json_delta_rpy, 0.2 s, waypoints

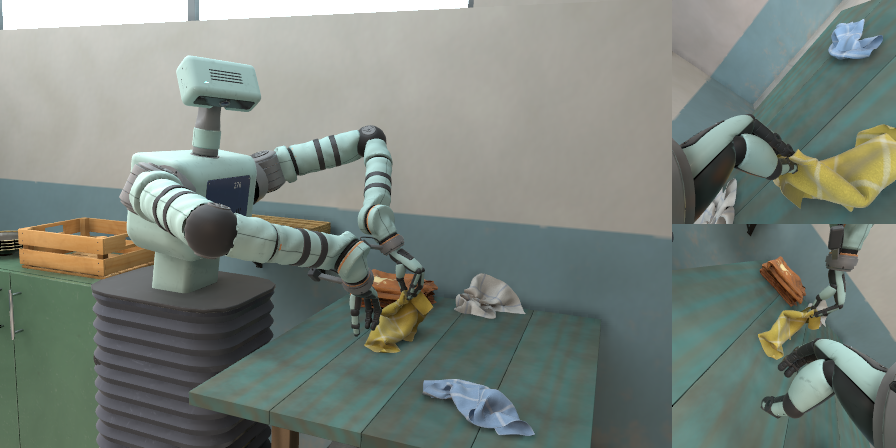R 483 -63 892, 0 0 -100, 16 99 0, 40, tips 13 13 104, 18 66 105, 4 66 105. L 515 165 909, 0 0 -100, -100 2 0, 0, tips 10 -31 105, 18 -39 105, 3 -40 106. Base. Camera 919 -1264 1324, -38 91 -16, 92 39 3

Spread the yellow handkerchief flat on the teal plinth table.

{"right": {"position": {"x": 1.2, "y": 8.2, "z": -3.6}, "rotation": {"roll": 0.1, "pitch": -0.2, "yaw": 2.7}, "thumb": {"thumb_x": 0.2, "thumb_y": -0.6, "thumb_z": 0.1}, "index": {"index_x": 0.0, "index_y": -0.3, "index_z": 0.7}, "middle": {"middle_x": 0.0, "middle_y": -0.1, "middle_z": 0.0}}, "left": {"position": {"x": 0.8, "y": 13.1, "z": -9.3}, "rotation": {"roll": 0.1, "pitch": 0.0, "yaw": 0.0}, "thumb": {"thumb_x": 9.0, "thumb_y": -40.8, "thumb_z": -24.8}, "index": {"index_x": -5.0, "index_y": 25.6, "index_z": -16.5}, "middle": {"middle_x": 2.2, "middle_y": 15.4, "middle_z": -9.8}}}
